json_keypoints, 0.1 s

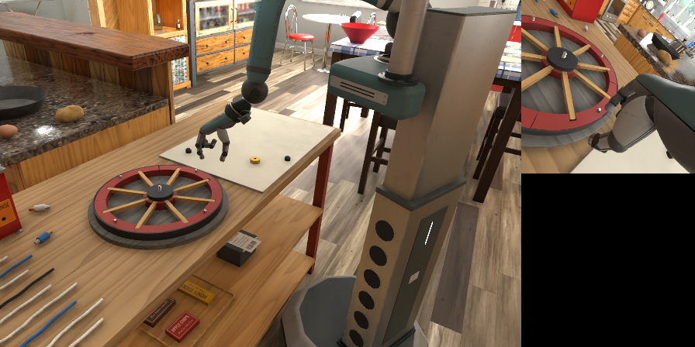R 338 429 96, -7 9 -99, 69 72 1, 30, tips 15 16 124, 16 77 125, 6 44 74. Base. Camera -560 927 617, 69 -53 -49, -58 -81 5
{"arm": {"points": [346.6, 418.8, 214.8, 320.7, 411.3, 95.3, 355.3, 447.5, 96.0], "thumb": [15.2, 15.5, 124.2], "index": [15.6, 77.1, 125.3], "middle": [5.8, 44.0, 73.7]}, "base": [0.0, 0.0, 0.000]}

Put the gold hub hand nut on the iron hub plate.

{"arm": {"points": [361.2, 347.2, 213.3, 332.1, 346.6, 94.3, 371.5, 376.7, 94.8], "thumb": [14.6, 16.6, 124.0], "index": [15.5, 77.7, 125.3], "middle": [5.7, 44.1, 73.9]}, "base": [-0.1, 0.0, 0.000]}
